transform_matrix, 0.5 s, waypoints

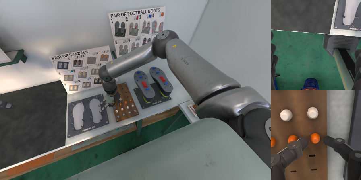R 498 -12 22, 0 3 -100, 1 100 3, 22, tips 0 -21 145, 23 102 130, 0 19 146, -23 102 129. L 453 425 332, 0 0 -100, 0 -100 0, 126, tips 0 76 145, 23 -74 147, 0 -74 147, -23 -74 147. Base. Head -21 53. Camera 124 -25 663, 56 -22 -80, -36 -93 0
right matrix: -1.000 0.007 0.004 0.498 0.008 0.999 0.035 -0.012 -0.004 0.035 -0.999 0.022; gripper: 0.022; thumb: 0.000 -0.021 0.145; index: 0.023 0.102 0.130; middle: 0.000 0.019 0.146; ring: -0.023 0.102 0.129
left matrix: 1.000 -0.001 -0.002 0.453 -0.001 -1.000 -0.001 0.425 -0.002 0.001 -1.000 0.332; gripper: 0.126; thumb: 0.000 0.076 0.145; index: 0.023 -0.074 0.147; middle: 0.000 -0.074 0.147; ring: -0.023 -0.074 0.147
base: 0.000 0.000 0.000
head: -0.367 0.926

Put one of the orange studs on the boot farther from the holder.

right matrix: -1.000 0.007 0.003 0.499 0.008 0.999 0.034 -0.012 -0.003 0.034 -0.999 0.018; gripper: 0.015; thumb: 0.000 -0.017 0.145; index: 0.023 0.103 0.129; middle: 0.000 0.015 0.146
left matrix: 1.000 -0.001 -0.003 0.453 -0.001 -1.000 0.000 0.425 -0.003 0.000 -1.000 0.332
